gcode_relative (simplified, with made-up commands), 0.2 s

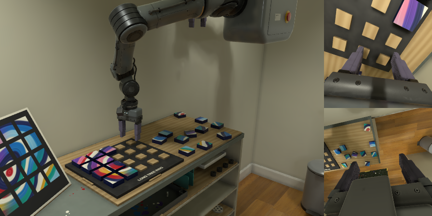R 407 -157 509, 0 0 -100, 0 -100 0, 94. L 331 404 78, 0 0 -100, 98 22 0, 64. Base. Camera -545 1195 577, 63 -71 -31, -75 -66 1

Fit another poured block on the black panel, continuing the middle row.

T2 G91 G1 X-16.9 Y-53.8 Z0.8 A0.0 B0.1 C7.1 S64.1
